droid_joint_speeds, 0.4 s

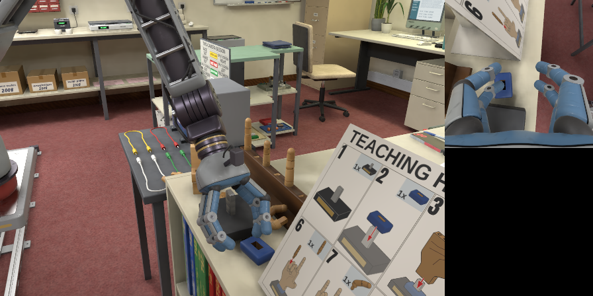R joints 21 37 121 89 -34 55, 750 -322 63, 9 -63 -77, -99 -14 1, 56, tips 18 -36 146, 18 36 146, -18 36 146, -18 -36 146. Torso joints 375. Camera 529 -791 460, 34 85 -41, 93 -37 -1

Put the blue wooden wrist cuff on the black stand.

[-0.01, -0.01, -0.03, 0.10, 0.03, -0.12, 0.56, 0.000, 0.000, 0.000, 0.000, 0.000, 0.000, 0.000, 0.000, 0.000, 0.000, 0.000, 0.000, 0.000]
